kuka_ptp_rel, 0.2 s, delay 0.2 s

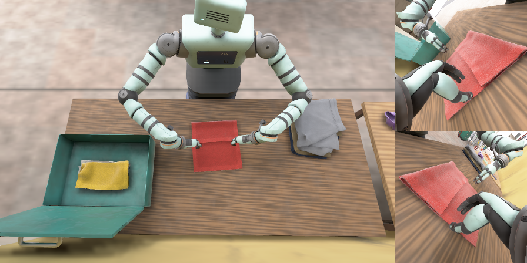R joints 69 55 -57 93 125 -75 -30, 511 -120 58, 0 0 -100, -7 100 0, 32, tips 13 18 104, 18 62 105, 4 63 105. L joints 55 52 -39 101 114 -84 -15, 494 129 58, -1 -1 -100, -6 100 -1, 34, tips 13 -17 104, 18 -63 105, 4 -64 105. Torso joints 184. Base. Camera 808 -77 1135, -33 -1 -94, -1 100 -1

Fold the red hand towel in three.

R: PTP_REL {A1 2.65, A2 -4.22, A3 -0.39, A4 -7.81, A5 1.82, A6 -3.14, A7 -2.10}
R: GRIP(35.4)
L: PTP_REL {A1 2.48, A2 -2.44, A3 -0.35, A4 -5.78, A5 0.42, A6 -0.84, A7 -2.08}
L: GRIP(34.7)
L: SET_thumb({thumb_x 0.1, thumb_y 1.5, thumb_z 0.1})
L: SET_middle({middle_x 0.0, middle_y 0.9, middle_z 0.0})
